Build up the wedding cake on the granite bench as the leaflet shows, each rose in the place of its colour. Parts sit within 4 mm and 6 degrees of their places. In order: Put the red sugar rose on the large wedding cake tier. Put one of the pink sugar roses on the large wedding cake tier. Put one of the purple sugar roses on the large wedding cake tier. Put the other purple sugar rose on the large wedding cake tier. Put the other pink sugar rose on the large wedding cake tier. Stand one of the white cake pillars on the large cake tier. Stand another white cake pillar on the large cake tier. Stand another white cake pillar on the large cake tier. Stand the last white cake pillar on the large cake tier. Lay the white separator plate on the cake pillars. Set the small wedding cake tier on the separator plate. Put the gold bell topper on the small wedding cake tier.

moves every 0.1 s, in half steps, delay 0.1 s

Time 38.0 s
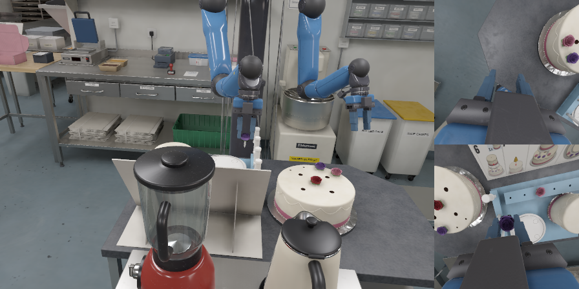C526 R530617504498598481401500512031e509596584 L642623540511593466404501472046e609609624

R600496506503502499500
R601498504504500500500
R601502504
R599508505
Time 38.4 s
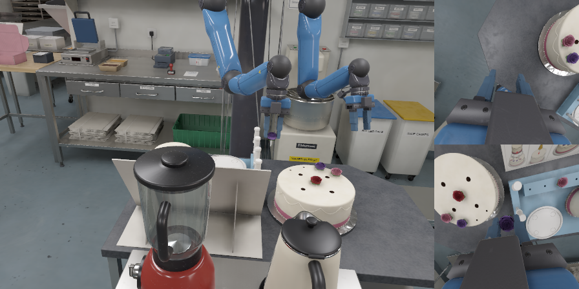C526 R552617505497599483401499513031e520591581 L642623540511593466404501472046e609609624

R599516505
R595528504498502499500
R586540504
R563556502
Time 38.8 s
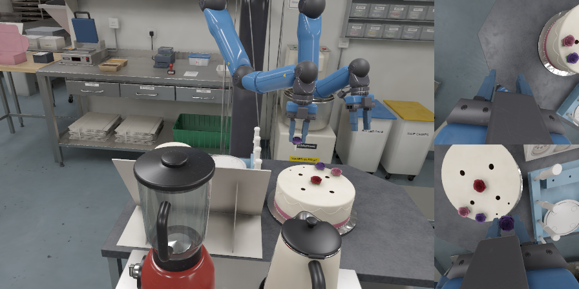C526 R574622506497598483401499514031e531586579 L642623540511593465404501472046e609609624

R539566502
R518552499
R504532500
R498516499
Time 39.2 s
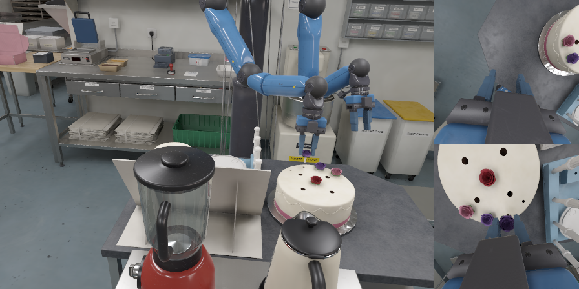C526 R582634506497598483401499514031e535583579 L642623540510593466404501472046e609609624

R497506501
hold
hold
R500500500
hold
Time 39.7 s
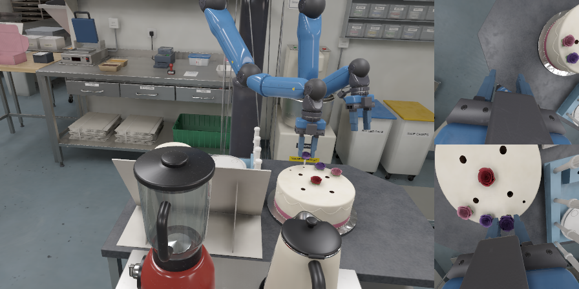C526 R582635506497598483401500513031e535583580 L642623540510593465404501472046e609609624

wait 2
R500504500
R502512501
R502516501
R500518500
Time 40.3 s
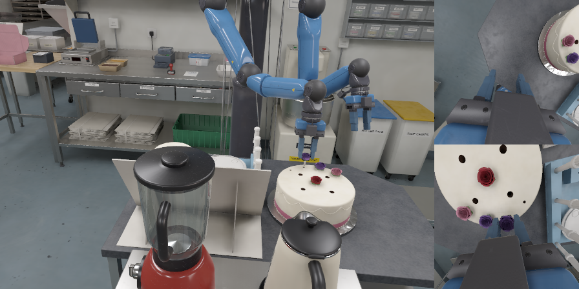C526 R582637506497598483401500513031e535583580 L642623540511593465404501472046e609609624

R500520500
R500522500
R500522500
R500518500500500500515
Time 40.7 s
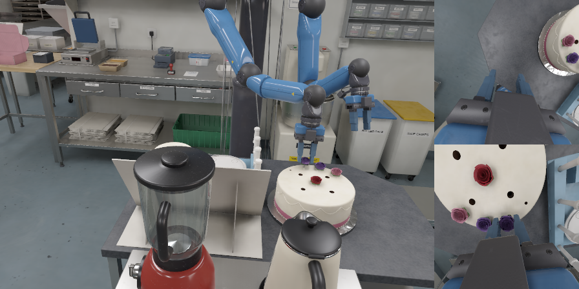C526 R582641506497598483401500514031e535583580 L642623540511593465404501472046e609609624

R500512500
hold
R502500501
hold
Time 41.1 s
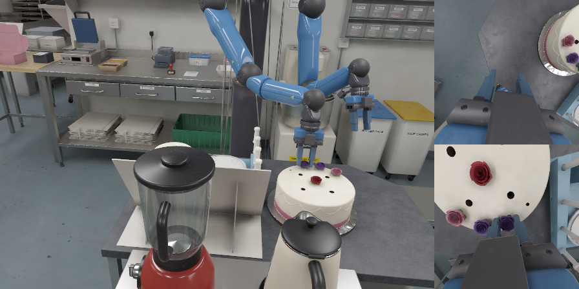C526 R582644506497598483401500514032e535583580 L642623540511593465404501472046e609609624

hold
hold
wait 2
R497488501
R497472501
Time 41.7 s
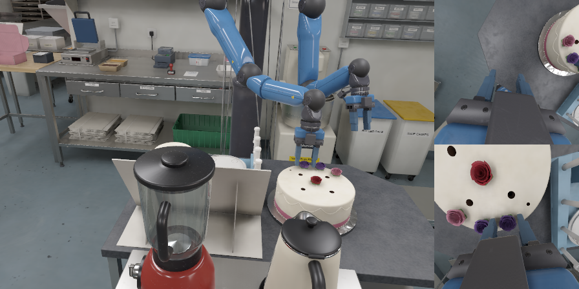C526 R582644506497598483401500513046e535583580 L642623540511593465404501472046e609609624

R489448499500496500500
R473432496498494499500
R443438494498492499500
R415456494498490499500
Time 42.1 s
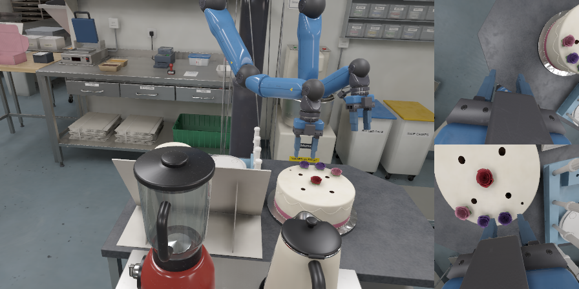C526 R579634505498598482401500511046e533585580 L642623540510593465404501472046e609609624

R402470493498486499500
R399478491498482499500
R397484490496482498500
R397490490496484500500
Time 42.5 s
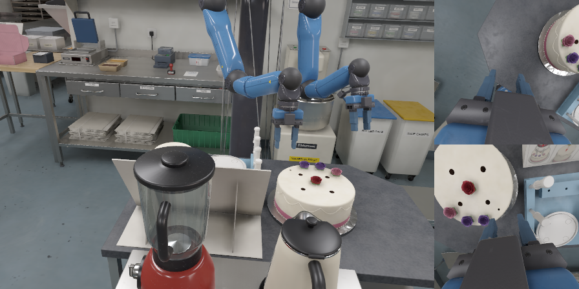C526 R559626504502598480400502500046e522592583 L642623540510593465404501472046e609609624

R399494491497486501500
R399494491497486501500
R397498490497488501500
R397502490497488501500
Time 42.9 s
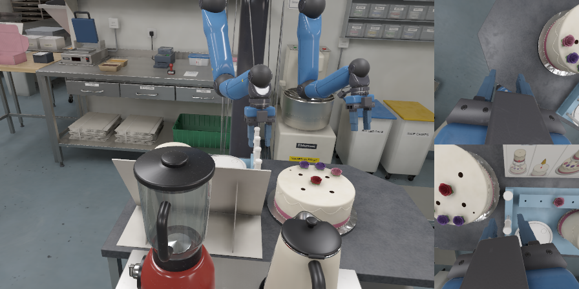C526 R536624502505597478401502488046e511597586 L642623540510593465404501472046e609609624

R398510493496486500500
R400516492496484500500
R403524491496482500500
R407536491496482500500
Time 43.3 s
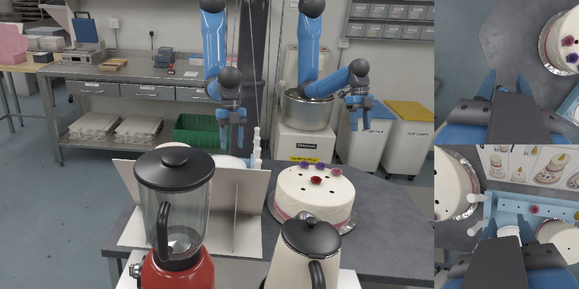C526 R513626500508597476403502477046e501599588 L642623540510593465404501472046e609609624

R417554493496484500500
R430566494496486500500
R452574495493488501500
R472576498495490502500
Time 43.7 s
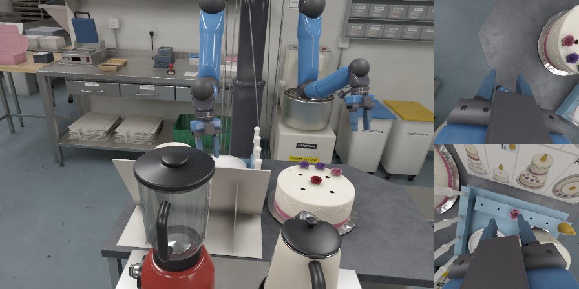C526 R495638498511596474407501464046e493601591 L642623540510593465404501472046e609609624

R488558501497494501500
R498534499
R500516500
hold
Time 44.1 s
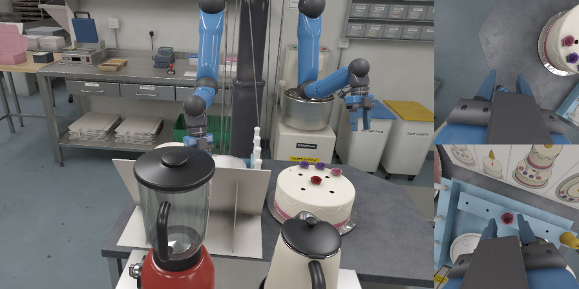C526 R491650498513595472409500459046e492602594 L642623540511593465404501472046e609609624

R500500500500498500500
hold
hold
R500508500
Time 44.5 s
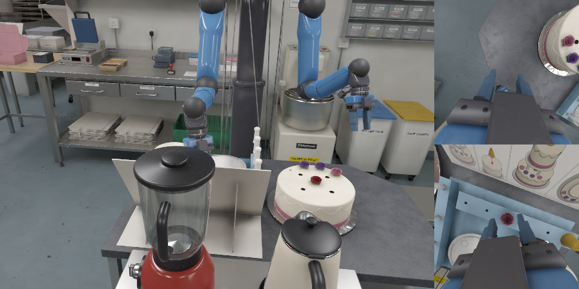C526 R491651498513595472409500459046e492602593 L642623540511593465404501472046e609609624

R500520500
R500530500
R500536500
R499534502
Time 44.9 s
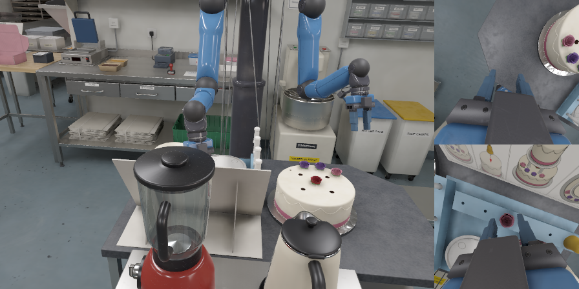C526 R491655498513595472409500459046e492602594 L642623540511593465404501472046e609609624

R499524502500502500474
R500512500
R502504501
hold
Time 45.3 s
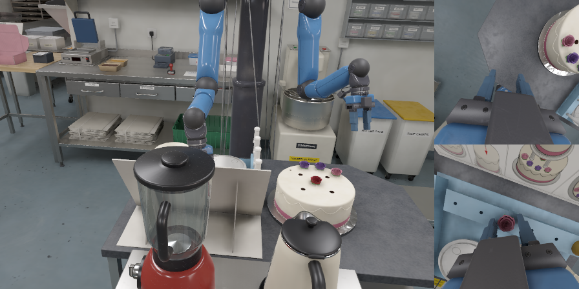C526 R491661498513595472409500459046e492602594 L642623540511593465404501472046e609609624

hold
hold
hold
hold
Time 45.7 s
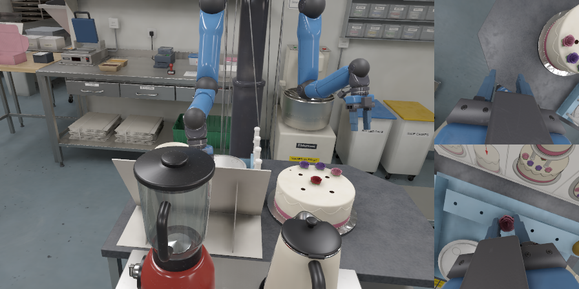C526 R491661498513595472409500459031e492602594 L642623540511593465404501472046e609609624

hold
R500486500
R500472500
R500458500
R502446501
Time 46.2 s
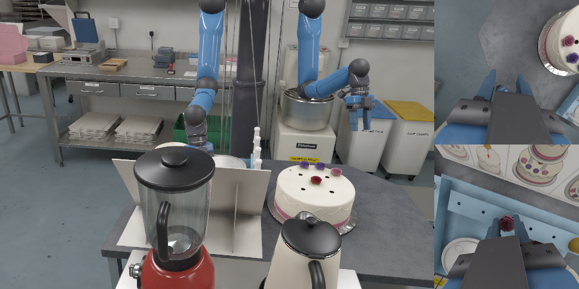C526 R491657498513595472409500459031e492602594 L642623540511593465404501472046e609609624

R513430501
R528418502
R552418502500500500500
R572428502
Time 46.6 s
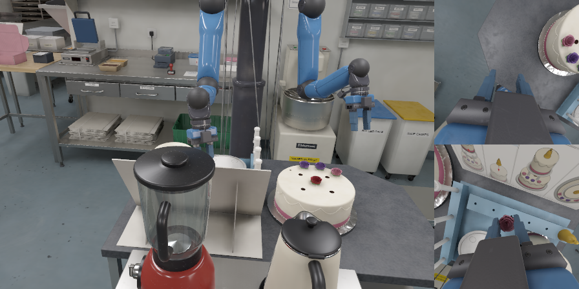C526 R495641498512595472409500460031e493602593 L642623540511593465404501472046e609609624

R587442502
R596456502500502500500
R602466503
R604474503
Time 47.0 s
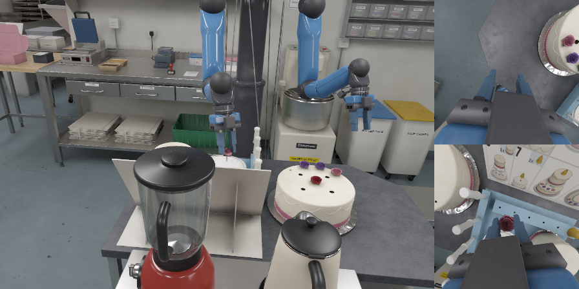C526 R515629499511595471408499461031e499600591 L642623540511593466404501472046e609609624

R604480503
R606486504501500498500
R607490502
R607494502500502500500
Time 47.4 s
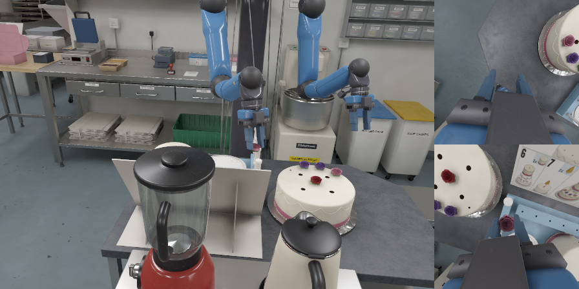C526 R539625499512595472408500461031e508598588 L642623540511593466404501472046e609609624

R606500504
R604510503
R587530502
R567544502
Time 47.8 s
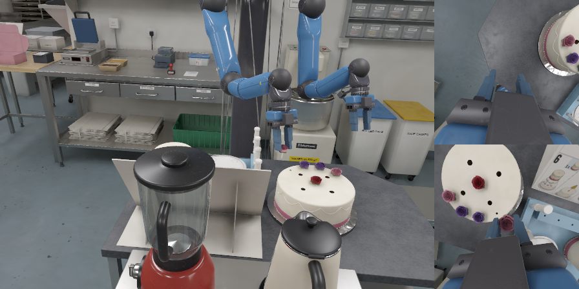C526 R562626500511595471408499462031e519594585 L642623540511593466404501472046e609609624

R537542501
R511530501499502497500
R499518502
R497506501500500500500
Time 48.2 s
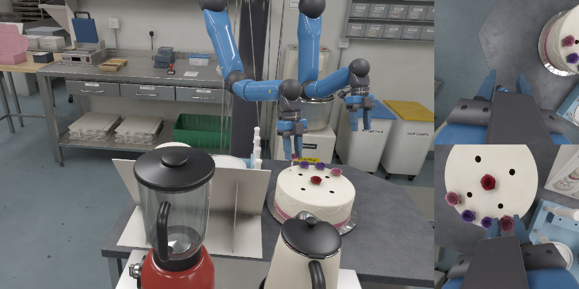C526 R569635500512595471407500463031e523593585 L642623540510593466404501472046e609609624

hold
hold
hold
R497506501
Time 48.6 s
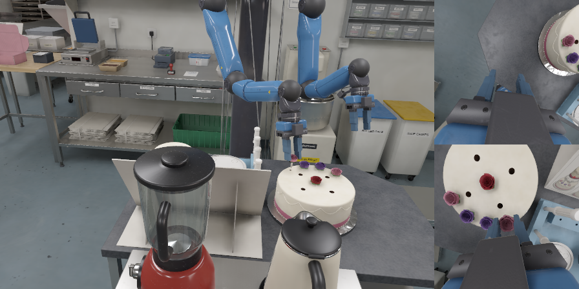C526 R569635500511595471407500462031e523593585 L642623540511593465404501472046e609609624

R496512500
R497516501
R499518502
R500520500
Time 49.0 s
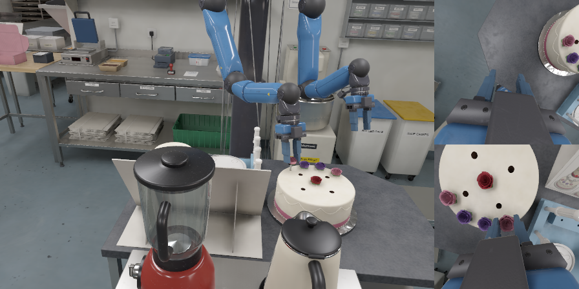C526 R569638500511595471407500462031e522593585 L642623540511593465404501472046e609609624

R500522500
R499522502
R500520500500500500515
R500512500
